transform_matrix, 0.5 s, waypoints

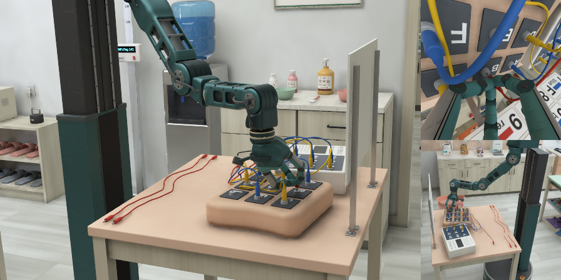R 572 -153 106, 36 55 -75, 36 66 66, 0, tips 0 -4 148, 10 6 151, -9 5 152. Base. Camera 912 -1449 552, -39 89 -24, 92 39 -4
matrix: -0.861 0.360 0.359 0.572 0.507 0.663 0.551 -0.153 -0.040 0.656 -0.753 0.106; gripper: 0.000; thumb: 0.000 -0.004 0.148; index: 0.010 0.006 0.151; middle: -0.009 0.005 0.152
base: 0.000 0.000 0.000

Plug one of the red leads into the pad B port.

matrix: -0.861 0.361 0.358 0.572 0.507 0.664 0.550 -0.153 -0.039 0.655 -0.755 0.105; gripper: 0.026; thumb: 0.000 -0.024 0.154; index: 0.018 0.010 0.152; middle: -0.017 0.010 0.152
